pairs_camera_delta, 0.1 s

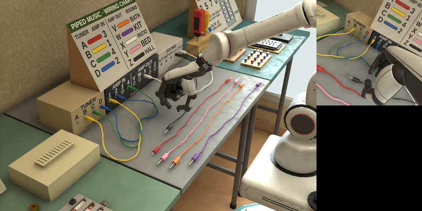R 56 16 1392, -9 92 38, -88 -26 41, 7, tips 25 46 155, 25 87 157, 9 62 105, -14 57 93, -30 56 84. Base. Camera 800, 0 -85 -52

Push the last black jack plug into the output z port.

position x=-3 y=+14 z=+2 rotation rx=+0.0 ry=-0.2 rz=-0.1 grip=+1 thumb thumb_x=+0 thumb_y=+0 thumb_z=+0 index index_x=+0 index_y=+0 index_z=+0 middle middle_x=+0 middle_y=+0 middle_z=+0 ring ring_x=+0 ring_y=+0 ring_z=+0 little little_x=+1 little_y=+0 little_z=+0 | base forward=+0 left=+0 turn_left=+0.0
